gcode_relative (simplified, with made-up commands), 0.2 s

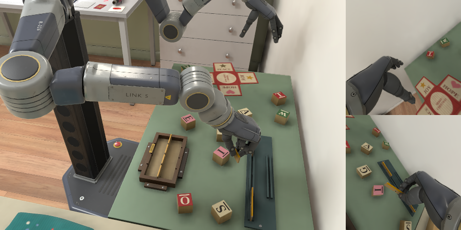R 573 -278 98, 2 -3 -100, 85 53 0, 0, tips 15 40 124, 24 54 125, 7 55 125, -10 40 58, -21 40 52. L 561 219 172, 0 0 -100, -100 0 0, 96, tips 15 12 123, 21 -106 124, 4 -106 125, -13 -107 122, -28 -104 102. Base. Camera 589 -789 626, -25 72 -65, 95 32 -1

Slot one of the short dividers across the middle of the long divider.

T1 G91 G1 X-22.5 Y0.0 Z-0.1 A-0.4 B-0.2 C8.3 S0.0
